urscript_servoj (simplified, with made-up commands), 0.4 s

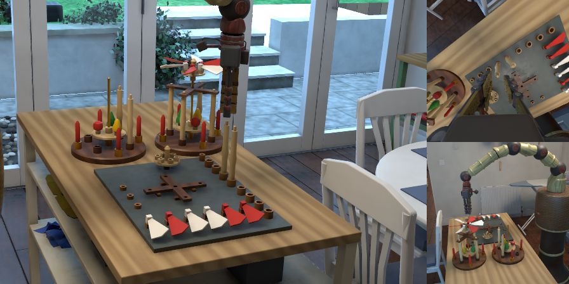R joints 9 52 17 54 0 57 32, 798 -123 1022, 0 0 -100, -66 -75 0, 28. Torso joints 381. Base. Camera -308 -1543 1561, 56 75 -33, 81 -58 5
servoj([0.1627, 0.9031, 0.3008, 0.9358, 0.0062, 0.9977, 0.5544])
rq_move(200)
set_torso([0.381])
set_base([0.000, 0.000, 0.0000])

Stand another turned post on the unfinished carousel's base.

servoj([0.1614, 0.9261, 0.3051, 0.9252, 0.0051, 0.9823, 0.5471])
set_base([0.000, 0.000, 0.0001])
